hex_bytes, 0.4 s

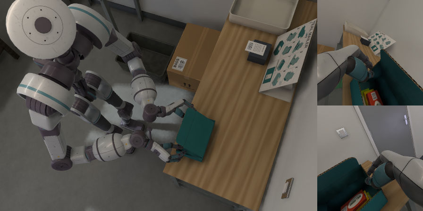R -56 1639 339, 86 47 20, 31 -17 -94, 3, tips 25 44 153, 30 72 156, 6 63 154. L 17 1638 546, 80 43 -41, -48 4 -88, 0, tips 24 -49 152, 31 -70 156, 6 -64 153. Base. Camera 2535, -11 93 35, 99 11 0

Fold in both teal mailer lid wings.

80880C7F6800800800F2E80871685080C8C68417FF833818800800800800800800FFF800800800800800800800800800800800800
